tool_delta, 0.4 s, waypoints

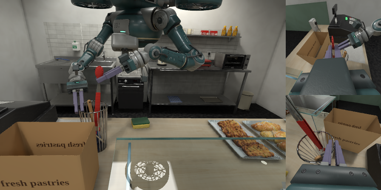R -237 280 517, 31 51 -80, -94 5 -34, 9. L -154 159 536, -85 44 -29, -31 2 95, 8. Camera 1395, 1 37 93, 100 -4 0

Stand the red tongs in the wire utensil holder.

R500500500500500500498 L468501532500492500498
